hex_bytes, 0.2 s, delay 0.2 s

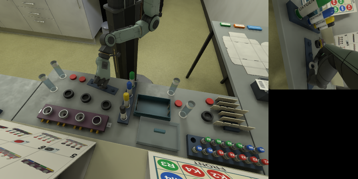R -208 606 464, -52 84 -15, 28 0 -96, 14, tips 22 32 129, 23 78 131, 8 53 79, -14 50 71. Base. Camera 622, 1 82 57, 100 -2 0

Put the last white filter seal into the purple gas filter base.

7ED8007CF80A980816FFF800800800800800800800800800800800800800800800
